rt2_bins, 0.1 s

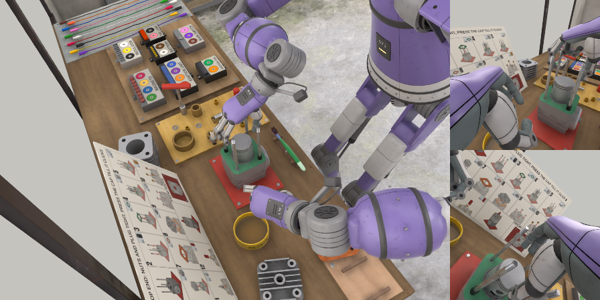R 465 3 178, 10 -9 -99, 99 -1 11, 66, tips 15 5 124, 23 86 125, 6 86 126, -10 40 66. L 478 170 155, -29 -56 -78, -78 61 -15, 16, tips 17 -25 107, 17 -69 107, 6 -44 74, -10 -41 66. Base. Camera 678 537 891, -18 -57 -80, -89 43 -11

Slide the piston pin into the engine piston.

0 128 128 140 128 128 128 84 128 128 128 128 128 128 128 128 128 128 128 128 128 128 128 128 128 128 212 128 128 128 128 128 128 128 128 128 128 128 128 128 128 128
